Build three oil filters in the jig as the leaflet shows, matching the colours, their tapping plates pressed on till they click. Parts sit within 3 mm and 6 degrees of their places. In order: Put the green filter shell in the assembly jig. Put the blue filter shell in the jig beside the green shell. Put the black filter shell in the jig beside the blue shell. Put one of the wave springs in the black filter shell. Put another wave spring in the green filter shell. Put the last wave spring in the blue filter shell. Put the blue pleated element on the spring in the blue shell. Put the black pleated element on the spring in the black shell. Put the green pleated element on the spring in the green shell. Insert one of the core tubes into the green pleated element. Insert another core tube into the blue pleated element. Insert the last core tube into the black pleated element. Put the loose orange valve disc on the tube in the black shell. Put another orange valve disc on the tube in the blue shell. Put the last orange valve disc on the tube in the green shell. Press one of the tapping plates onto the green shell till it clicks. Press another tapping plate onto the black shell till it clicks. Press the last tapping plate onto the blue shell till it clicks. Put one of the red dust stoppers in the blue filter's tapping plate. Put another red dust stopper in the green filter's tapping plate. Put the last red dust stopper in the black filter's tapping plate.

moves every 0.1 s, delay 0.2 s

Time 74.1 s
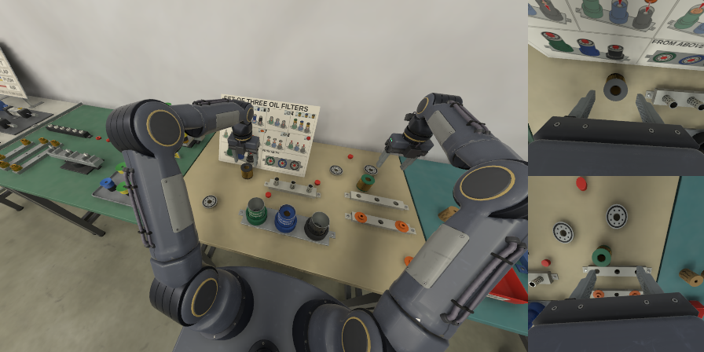C551 R619622357500600500599500483074e595558282 L484636377500600500596500473074e451548312

hold
hold
hold
L499511499
L499522498
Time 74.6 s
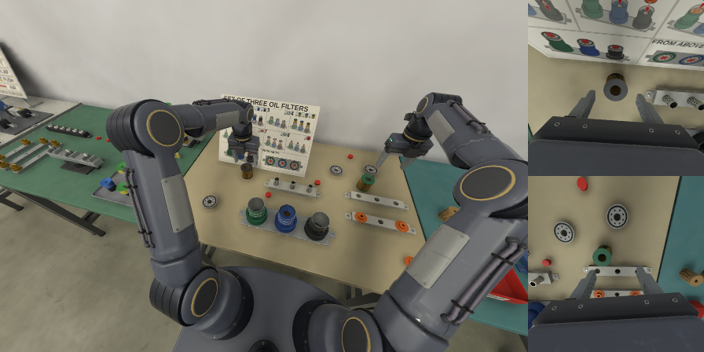C551 R619622357500600500599500483074e594558282 L484637377500600501596500473074e451549312

L499522498
L499514499
L499507499
hold
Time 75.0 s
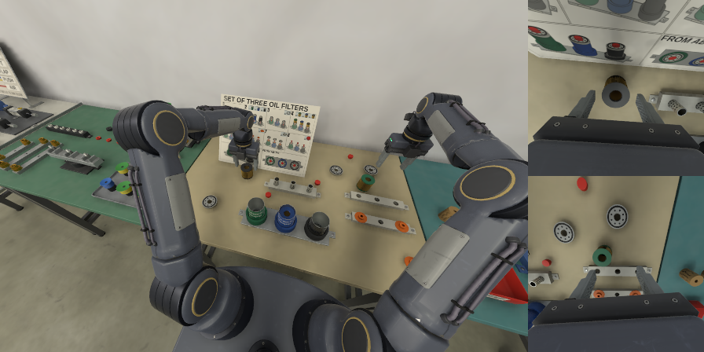C551 R619622357500600500599500483074e595558282 L483644377500600500596500473074e451550314

hold
L500499499500500500471
hold
hold
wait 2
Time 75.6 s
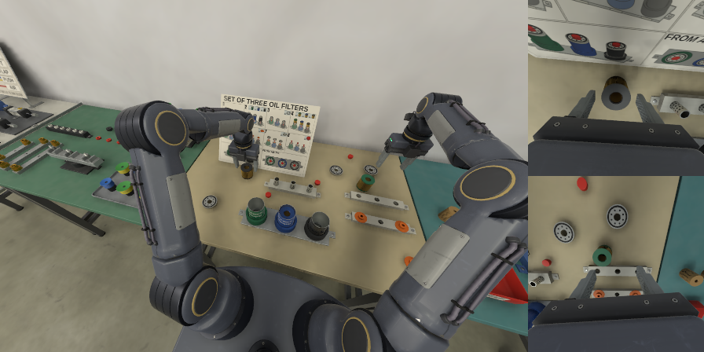C551 R619622357500600500599500483074e594558282 L483645377500600500596500473068e451551314

hold
L499497499
L500487499
L503474497500500500494
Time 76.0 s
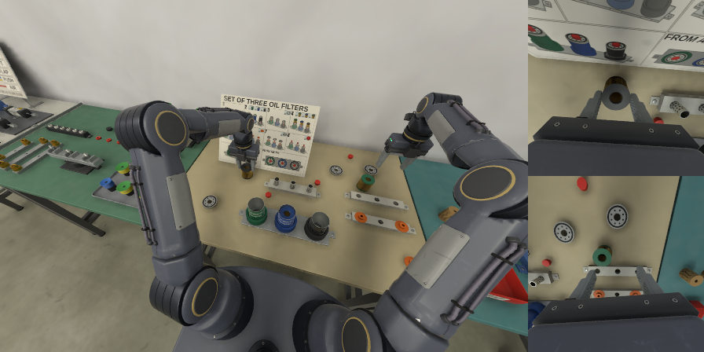C551 R619622357500600500599500483074e594558282 L483645377500600500596500473051e451550314

L510463489
L517459481
L526464472
L532473466
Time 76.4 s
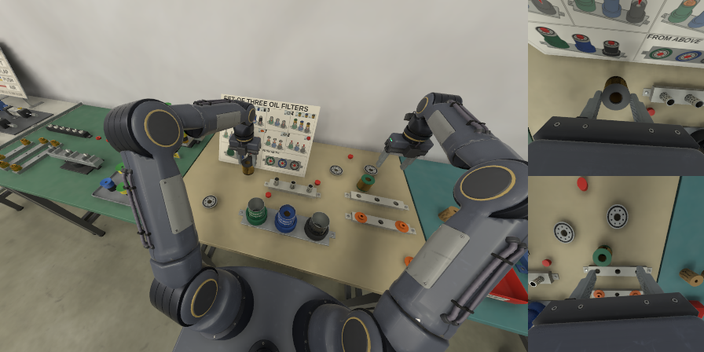C551 R619622357500600500599500483074e595558282 L488629372500600501596500473051e451546308

L536483462
L538490461
L539493460
L538494461
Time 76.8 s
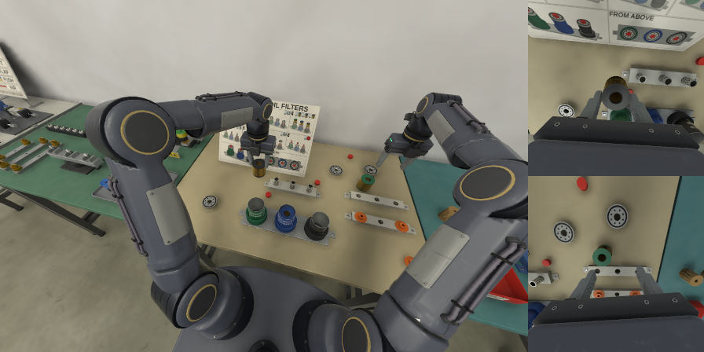C551 R619622357500600500599500483074e594558282 L504623356500600501596500473051e453541301

L538494459
L538494460
L538494460
L538495460
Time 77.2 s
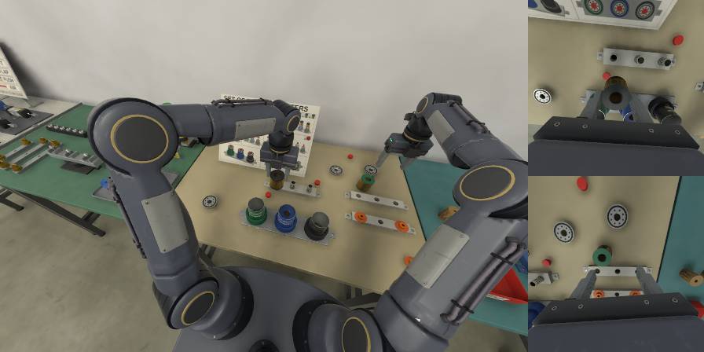C551 R619622357500600500599500483074e594558282 L518621342500600501596500473051e458539296

L537494460
L538494461
L538495461
L536497461
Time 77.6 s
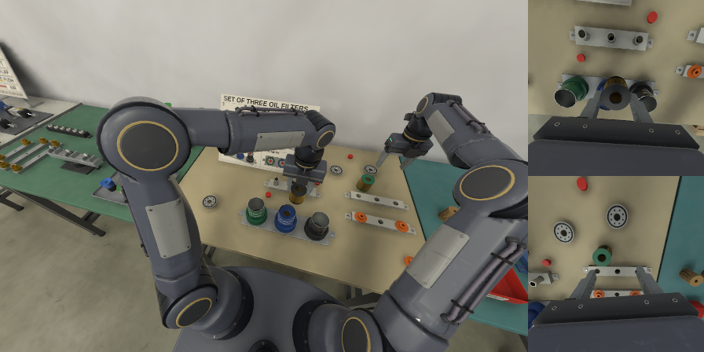C551 R619622357500600500599500483074e594558282 L534619325500600500596500473051e465538294

L530500467
L521503477
L511503488
L503501496
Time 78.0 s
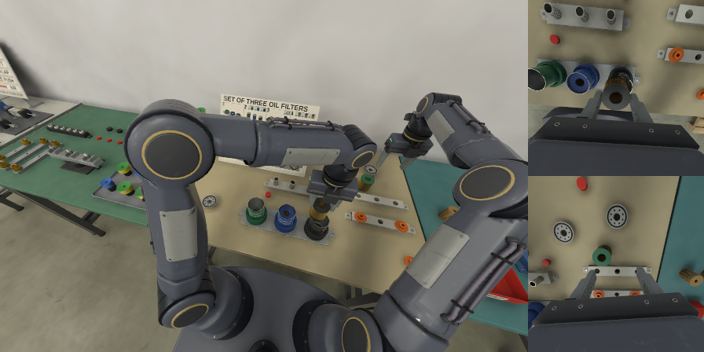C551 R619622357500600500599500483074e594558283 L547619312500600500596500473051e474539292

L499499499
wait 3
L498499500
L497499500
hold
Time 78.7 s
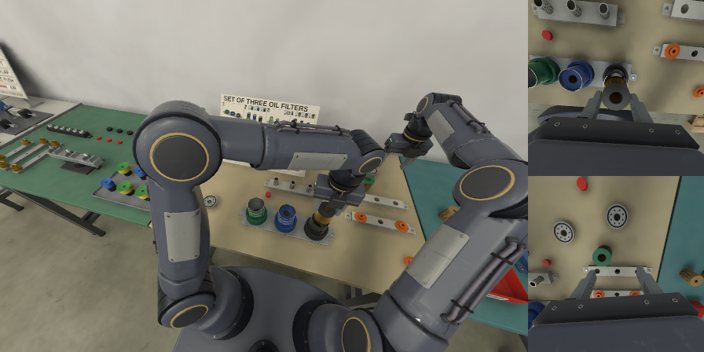C551 R619622357500600500599500483074e594558283 L548619311500600500596500473051e475539292

hold
hold
L500504499
L500509499
L499514499
